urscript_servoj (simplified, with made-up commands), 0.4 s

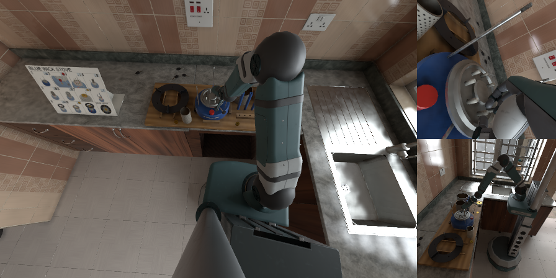R joints -25 38 116 -19 -29, 570 235 134, 28 -19 -94, 67 74 6, 9, tips 18 30 106, 18 64 108, 7 43 73. Torso joints 784. Base. Head 12 67. Camera -3 185 831, 38 8 -92, 20 -98 0
servoj([-0.4371, 0.6617, 2.0328, -0.3248, -0.5004])
rq_move(231)
set_thumb([0.018, 0.030, 0.106])
set_index([0.018, 0.064, 0.108])
set_middle([0.007, 0.043, 0.073])
set_torso([0.784])
set_base([0.000, 0.000, 0.0000])
set_head([0.2046, 1.1717])

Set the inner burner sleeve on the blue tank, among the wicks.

servoj([-0.4660, 0.5993, 2.0094, -0.2396, -0.4973])
rq_move(232)
set_index([0.017, 0.064, 0.107])
set_middle([0.007, 0.043, 0.074])
set_base([0.000, 0.000, -0.0005])
